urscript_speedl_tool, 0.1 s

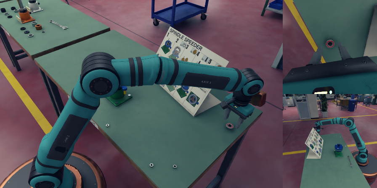R 400 742 653, 0 100 0, -58 0 81, 51. Camera 789, 0 66 75, 100 1 0

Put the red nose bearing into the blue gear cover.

speedl(in_tool([0.002, 0.005, 0.034, 0.00, 0.00, 0.00]), a=5)
rq_move(136)
